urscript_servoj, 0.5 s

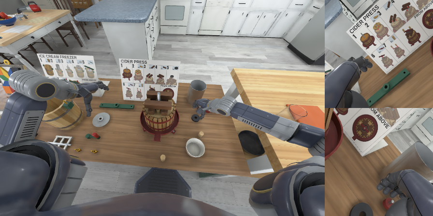R joints 58 76 -109 100 50 -42 38, 507 -187 88, 0 0 -100, 93 36 0, 75, tips 15 2 124, 21 92 126, 4 92 125, -13 92 122, -28 94 107. L joints 88 64 -65 121 67 -88 15, 402 335 264, 0 0 -100, -100 9 0, 96, tips 15 34 109, 21 -126 109, 4 -128 111, -13 -128 107, -30 -122 87. Torso joints 560. Base. Head 5 54. Camera 105 7 671, 58 5 -81, 9 -100 0
servoj([1.0090, 1.3193, -1.9056, 1.7367, 0.8654, -0.7343, 0.6612]) # right
rq_move(55) # right
set_thumb([0.015, 0.002, 0.124]) # right
set_index([0.021, 0.092, 0.126]) # right
set_middle([0.004, 0.092, 0.125]) # right
set_ring([-0.013, 0.092, 0.122]) # right
set_little([-0.028, 0.094, 0.107]) # right
servoj([1.5418, 1.1179, -1.1269, 2.1182, 1.1719, -1.5402, 0.2643]) # left
rq_move(0) # left
set_thumb([0.015, 0.034, 0.109]) # left
set_index([0.021, -0.126, 0.109]) # left
set_middle([0.004, -0.128, 0.111]) # left
set_ring([-0.013, -0.128, 0.107]) # left
set_little([-0.030, -0.122, 0.087]) # left
set_torso([0.560])
set_base([0.000, 0.000, 0.0000])
set_head([0.0876, 0.9496])

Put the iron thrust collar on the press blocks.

servoj([1.0163, 1.2513, -1.9520, 1.6666, 0.8073, -0.6719, 0.6398]) # right
set_index([0.021, 0.092, 0.125]) # right
set_middle([0.004, 0.091, 0.125]) # right
set_ring([-0.013, 0.093, 0.121]) # right
servoj([1.5413, 1.1193, -1.1255, 2.1183, 1.1736, -1.5410, 0.2648]) # left
set_thumb([0.015, 0.034, 0.108]) # left
set_little([-0.030, -0.123, 0.087]) # left
set_head([0.0855, 0.9497])
